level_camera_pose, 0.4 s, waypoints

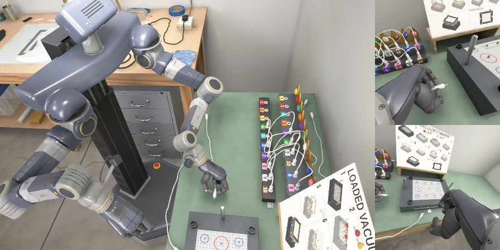R -214 774 332, 17 97 20, 76 0 -65, 17, tips 17 25 106, 17 69 108, 7 44 74, -10 40 66, -22 39 59. L 0 977 508, -6 87 -50, -99 0 12, 0, tips 18 -34 106, 19 -56 108, 6 -44 65, -10 -41 58, -21 -41 52. Base. Camera 1032, -8 74 66, 99 11 0
R447693333517597520576500435017t500500500i500500500m500500500r500500500l500500500 L500744377494587450401500512000t500500500i500500500m500500500r500500500l500500500 B500500500

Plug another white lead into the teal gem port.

R447693333517597519576500435017t500499500i500501500l500500499 L502743381497589455401504516000t501496498i501505497m500499498r499498498
